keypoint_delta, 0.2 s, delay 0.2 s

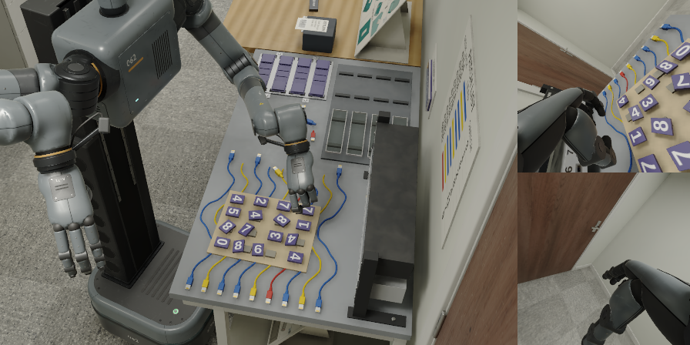R -299 815 614, -1 100 0, 31 0 -95, 96, tips 17 -13 122, 29 106 123, 6 107 125, -18 107 121. L 106 1178 997, 30 95 -5, 6 4 100, 21, tips 17 -20 107, 26 -72 109, 6 -44 75, -13 -40 67. Base. Camera 1296, -1 73 68, 100 1 0

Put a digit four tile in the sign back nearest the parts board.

R500500500 L468560465507500498501499489t500500500i500500500m500500500r500500499 B500500500
